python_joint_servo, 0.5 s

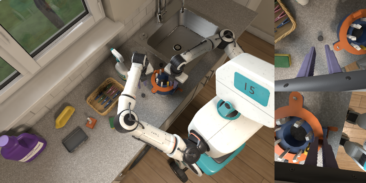R joints 98 14 -85 100 99 -95 -13, 388 1 106, 0 0 -100, -98 -18 0, 11. L joints 124 31 -113 89 -62 88 39, 484 166 172, 0 1 -100, -21 -98 -1, 26. Torso joints 377. Base. Camera 39 439 1211, 37 -20 -91, -60 -79 -8
right.servo_j([1.711, 0.242, -1.486, 1.747, 1.724, -1.664, -0.232])
right.gripper.move(0.011)
left.servo_j([2.157, 0.548, -1.965, 1.552, -1.081, 1.531, 0.681])
left.gripper.move(0.026)
torso.move(0.377)
base.move(0.000, 0.000, 0.000)

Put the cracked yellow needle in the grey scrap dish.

right.servo_j([1.808, 0.229, -1.419, 1.684, 1.825, -1.745, -0.256])
right.gripper.move(0.000)
